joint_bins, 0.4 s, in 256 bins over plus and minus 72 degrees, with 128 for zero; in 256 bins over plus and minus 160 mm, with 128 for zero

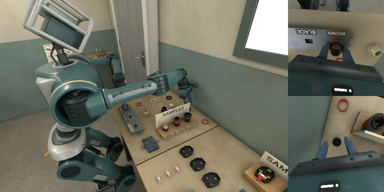R joints 91 4 -113 43 -92 78 -78, 641 -132 63, 18 -30 -94, -87 -50 -1, 52. L joints 81 35 -98 135 -105 85 90, 277 93 52, 1 -1 -100, 18 98 -1, 39. Torso joints 335. Base. Camera 103 -684 598, 33 79 -53, 90 -43 -8

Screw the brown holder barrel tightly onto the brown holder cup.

128 128 128 128 128 128 128 120 135 127 121 128 130 122 46 79 128 128 128 128
